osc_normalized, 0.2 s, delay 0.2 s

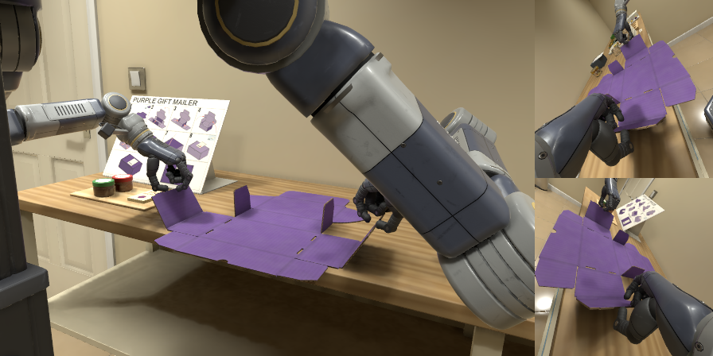R 473 -236 63, 8 13 -99, 50 86 15, 7, tips 19 32 104, 18 65 107, 6 43 74, -10 40 66, -22 39 59. L 465 236 63, 5 -14 -99, -35 92 -15, 7, tips 18 -32 104, 18 -65 108, 6 -43 74, -10 -40 66, -21 -39 60. Base. Camera -258 -387 329, 86 45 -23, 46 -89 2

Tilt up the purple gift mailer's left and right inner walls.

[-0.040, -0.026, 0.061, -0.063, 0.059, 0.003, 0.76, -0.010, -0.003, -0.007, 0.000, 0.000, 0.000, 0.000, 0.000, 0.000, 0.000, 0.000, 0.000, 0.000, 0.000, 0.000, 0.003, -0.002, 0.065, 0.036, 0.000, -0.073, 0.56, -0.014, 0.056, -0.002, -0.009, -0.053, 0.000, 0.000, 0.000, 0.000, 0.000, 0.000, 0.000, 0.000, 0.000, 0.000, 0.000, 0.000, 0.000]
